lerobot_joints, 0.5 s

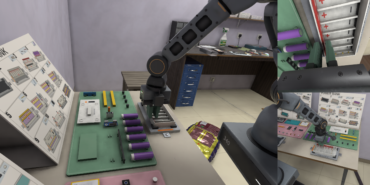R joints 21 26 117 0 38 60, 434 -145 849, -1 1 -100, -99 -15 1, 13. Torso joints 450. Base. Camera 555 385 1192, -10 -89 -44, -99 7 9
{"j1.pos": 21.2, "j2.pos": 25.7, "j3.pos": 116.5, "j4.pos": 0.1, "j5.pos": 38.4, "j6.pos": 59.8, "grip.pos": 13, "t1.pos": 450.3, "forward.pos": 0.0, "left.pos": 0.0, "turn_left.pos": 0.0}

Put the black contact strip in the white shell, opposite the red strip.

{"j1.pos": 12.2, "j2.pos": 26.0, "j3.pos": 111.4, "j4.pos": 0.2, "j5.pos": 43.1, "j6.pos": 68.8, "grip.pos": 15, "t1.pos": 450.3, "forward.pos": 0.1, "left.pos": 0.0, "turn_left.pos": 0.0}
